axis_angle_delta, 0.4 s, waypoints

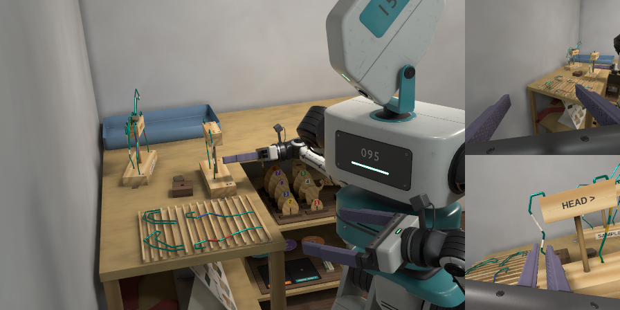R 24 -686 935, 88 -48 -1, -44 -81 -39, 13. L 349 54 1089, 16 -98 -15, -98 -17 8, 128. Base. Camera 1067 683 1639, -57 -73 -37, -77 64 -7

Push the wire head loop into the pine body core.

right position: 8.3 4.9 -0.1; rotation: 0.63 0.77 0.06 24.2
left position: 0.0 0.0 0.0
base: 0.0 0.0 0.0
